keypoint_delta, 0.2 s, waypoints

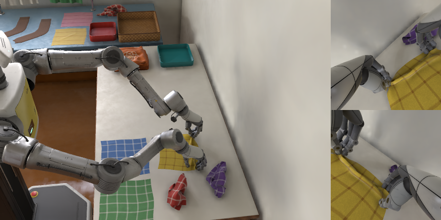R 158 1272 1005, 0 100 0, 100 0 7, 30, tips 14 25 135, 25 72 136, 7 72 135, -11 72 131. L 161 1249 1180, -3 100 0, -100 -3 6, 0, tips 18 -48 133, 26 -59 136, 6 -55 133, -11 -52 131. Base. Camera 1288, 1 68 74, 100 -2 0

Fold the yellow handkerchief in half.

R501505500515500500480500498t502519494i499490497m500495499r500496500 L501501500499500500499500500t506461475i494527486m499510494r500500500 B500499500
